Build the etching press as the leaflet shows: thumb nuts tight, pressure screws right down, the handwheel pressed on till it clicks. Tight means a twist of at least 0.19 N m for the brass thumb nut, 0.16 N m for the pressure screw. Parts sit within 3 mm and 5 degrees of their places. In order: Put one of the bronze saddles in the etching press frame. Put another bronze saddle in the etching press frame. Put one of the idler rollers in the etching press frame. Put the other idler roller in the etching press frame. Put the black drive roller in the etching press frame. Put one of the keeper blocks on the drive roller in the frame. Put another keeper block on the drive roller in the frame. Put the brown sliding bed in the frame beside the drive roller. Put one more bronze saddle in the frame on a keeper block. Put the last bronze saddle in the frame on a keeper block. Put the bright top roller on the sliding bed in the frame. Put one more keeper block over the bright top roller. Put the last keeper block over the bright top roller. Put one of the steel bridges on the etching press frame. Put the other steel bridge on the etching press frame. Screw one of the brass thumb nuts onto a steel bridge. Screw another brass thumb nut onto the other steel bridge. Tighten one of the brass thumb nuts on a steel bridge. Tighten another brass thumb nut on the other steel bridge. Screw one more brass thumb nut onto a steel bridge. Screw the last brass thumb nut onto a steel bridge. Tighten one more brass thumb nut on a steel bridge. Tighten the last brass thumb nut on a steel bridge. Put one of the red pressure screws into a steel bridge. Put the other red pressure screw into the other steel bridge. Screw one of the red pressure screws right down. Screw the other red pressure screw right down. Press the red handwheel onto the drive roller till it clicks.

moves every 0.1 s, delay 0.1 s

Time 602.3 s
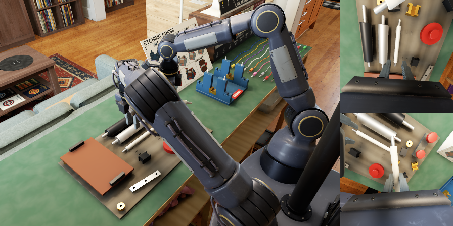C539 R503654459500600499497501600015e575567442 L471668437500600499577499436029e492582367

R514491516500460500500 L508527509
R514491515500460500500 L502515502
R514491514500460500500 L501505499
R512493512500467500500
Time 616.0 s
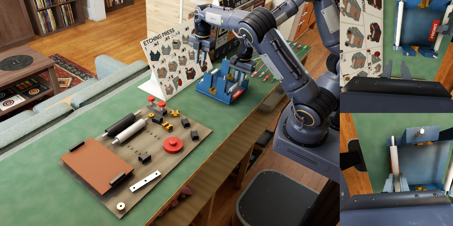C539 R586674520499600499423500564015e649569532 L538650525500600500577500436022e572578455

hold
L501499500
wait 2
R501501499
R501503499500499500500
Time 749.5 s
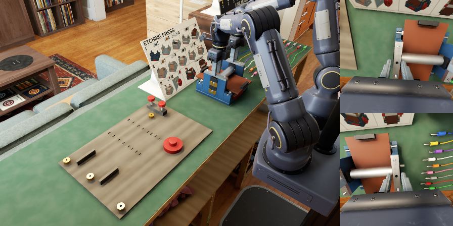C539 R582655549500600500565500576027e642563511 L555655514500600500564500577026e569571441

R457492503500503500500 L462495470
R451494504500503499500 L458497468
R451493504500504500500 L458496466500499500500
R453493504500504501500 L460496467
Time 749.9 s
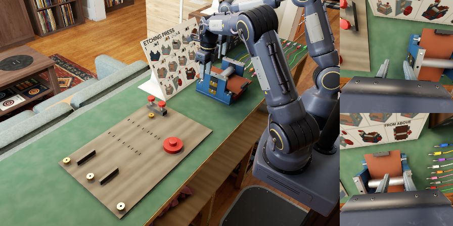C539 R562652551501600500568500573039e627570513 L538654501500600501563499578038e562568431

R459494503500503501500 L459495468
R466496503501502500500 L458496467499499500500
R478497501501502500500 L458496467
R491498500 L459496467
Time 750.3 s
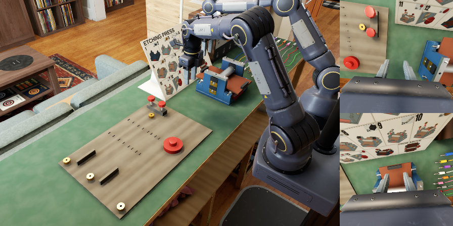C539 R547650552501600500571499570039e615578514 L520652488501600500562500578038e556567423

R500499500500500501500 L458495467500499501500
R502499500 L460496468
L464497471
L471497477500499500500
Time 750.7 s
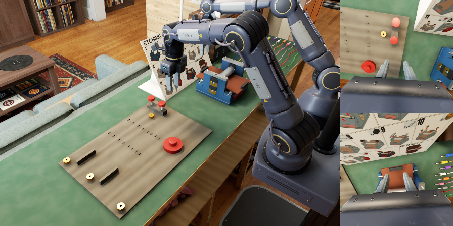C539 R547650552500600500571500570039e615579514 L503651474500600500562500579038e551568416

L481497485
L492498493
hold
hold
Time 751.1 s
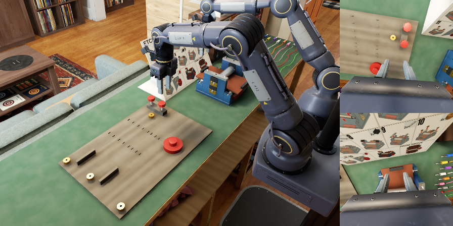C539 R547650552500600500571500570039e615579514 L497650470500600500561500579038e549569415

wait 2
R501499500 L502500501
R501499501
L502499501
hold
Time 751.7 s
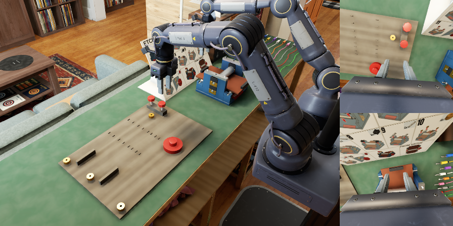C539 R547650553500600500571500570039e615579514 L498650471500600500561500579038e550569415

hold
hold
B500502500
B500509500
B500519500
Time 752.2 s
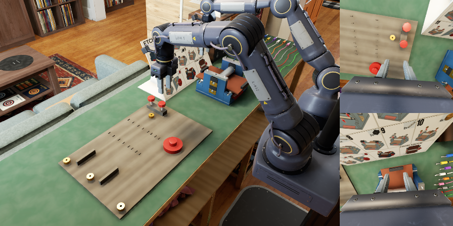C539 R547650552500600500571500570039e614579513 L498650470500600500561500579038e549569414

B500529500
B499538499
B499546499
B499553500
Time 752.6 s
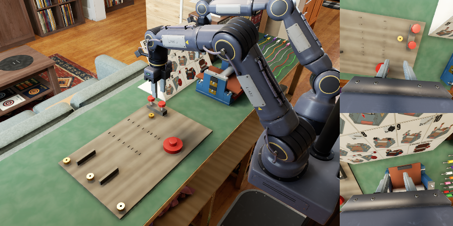C539 R538650542500600500571500570039e604579501 L489650460500600500561500579038e539569402

B499558500
B499565499
B500568499
B499569500
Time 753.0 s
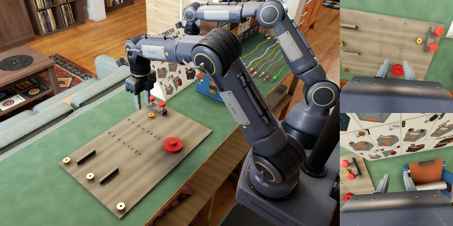C539 R522650522500600500571500570039e587579480 L473650440500600500561500579038e522569382

B499569500
B499569499
B499567499
B499561500
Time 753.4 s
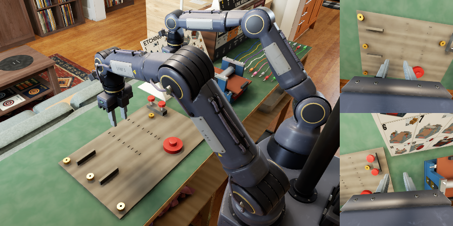C539 R504650499500600500571500570039e569579457 L454650417500600500561500579038e503569359

B500555500
B500549499
B499541499
B499533500
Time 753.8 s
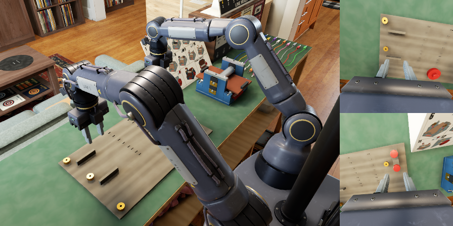C539 R489650481500600500571500570039e555579441 L439650400500600500561500579038e490569343

R502499499 B500522500
B500513500
hold
hold
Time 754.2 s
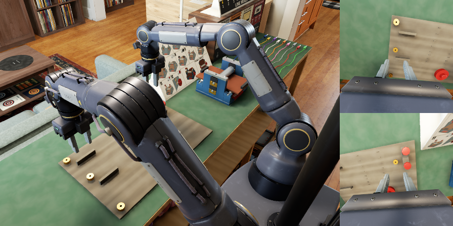C539 R484650474500600500571500570039e551579436 L434650393500600500561500579038e486569338

hold
hold
hold
hold
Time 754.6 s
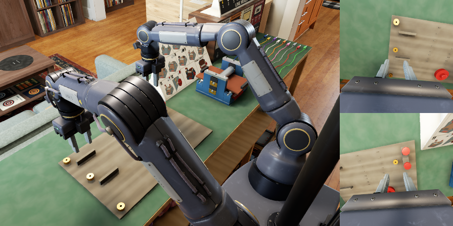C539 R484650475500600500571500570039e551579436 L434650393500600500561500579038e486569338

hold
R501510500500500500494 L501509499
R500521499500499500500 L501521499
R499533500 L500533499
